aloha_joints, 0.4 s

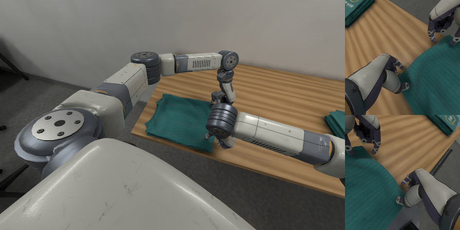R joints 78 8 -96 111 60 -102 156, 404 63 55, -7 33 -94, 63 -72 -30, 25, tips 15 20 125, 15 76 127, 6 44 74, -10 40 64, -21 39 59. L joints 75 29 -80 71 99 -82 -37, 563 132 55, -29 27 -92, -12 94 31, 28, tips 14 -17 125, 17 -77 126, 6 -44 74, -10 -40 65, -21 -40 58. Torso joints 658. Base. Head 39 54. Camera 107 46 560, 46 37 -81, 63 -78 0
[1.301, 0.510, -1.395, 1.236, 1.719, -1.426, -0.654, 0.29, 0.014, -0.017, 0.125, 0.017, -0.077, 0.126, 0.006, -0.044, 0.074, -0.010, -0.040, 0.065, -0.021, -0.040, 0.058, 1.361, 0.132, -1.671, 1.939, 1.053, -1.775, 2.727, 0.26, 0.015, 0.020, 0.125, 0.015, 0.076, 0.127, 0.006, 0.044, 0.074, -0.010, 0.040, 0.064, -0.021, 0.039, 0.059, 0.658, 0.000, 0.000, 0.000, 0.677, 0.947]

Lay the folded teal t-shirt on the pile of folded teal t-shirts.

[1.272, 0.549, -1.358, 1.281, 1.736, -1.373, -0.682, 0.34, 0.014, -0.015, 0.124, 0.015, -0.079, 0.125, 0.006, -0.044, 0.074, -0.010, -0.039, 0.065, -0.021, -0.039, 0.060, 1.378, 0.087, -1.690, 1.907, 1.062, -1.832, 2.729, 0.32, 0.015, 0.015, 0.124, 0.016, 0.079, 0.126, 0.006, 0.044, 0.074, -0.010, 0.040, 0.065, -0.021, 0.040, 0.059, 0.658, 0.000, 0.000, 0.000, 0.677, 0.947]
